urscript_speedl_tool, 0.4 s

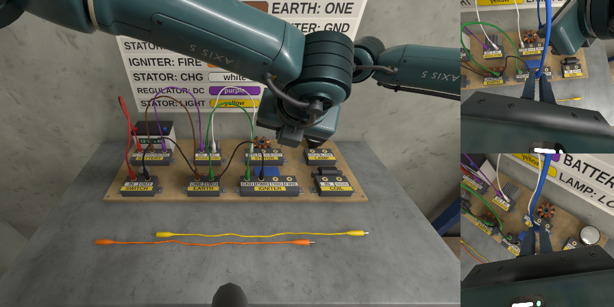R 139 285 477, -38 81 45, 71 -6 71, 10. L 107 247 349, 8 80 60, 95 11 -28, 10. Base. Head 0 40. Camera 469, 0 64 76, 100 0 0

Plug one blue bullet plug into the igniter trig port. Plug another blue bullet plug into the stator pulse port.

speedl(in_tool([-0.020, 0.006, 0.169, -0.02, 0.25, 0.18]), a=5) # right
rq_move(255) # right
speedl(in_tool([-0.064, 0.018, 0.216, 0.00, 0.21, -0.27]), a=5) # left
rq_move(255) # left
set_base([0.000, 0.000, 0.000])
set_head([0.00, 0.00])
